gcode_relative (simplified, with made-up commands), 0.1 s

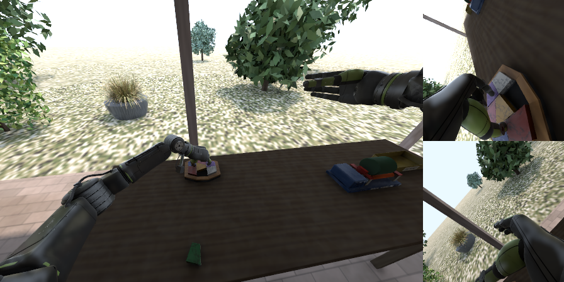R 534 -199 479, 40 90 -15, 91 -42 -8, 96, tips 15 -12 123, 21 106 124, 4 106 125, -13 107 122, -28 104 102. L 624 125 47, 37 9 -92, -24 97 0, 38, tips 15 -11 125, 15 -83 126, 6 -44 73, -10 -40 64, -22 -39 57. Base. Camera 109 10 566, 81 10 -58, 12 -99 0

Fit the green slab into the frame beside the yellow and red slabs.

T2 G91 G1 X-0.2 Y-0.2 Z1.3 A0.0 B0.0 C0.0 S38.7
T2 M100 (thumb) 0.0 2.1 0.0
T2 M100 (index) 0.0 -1.8 -0.1
T2 M100 (middle) 0.0 0.2 1.0
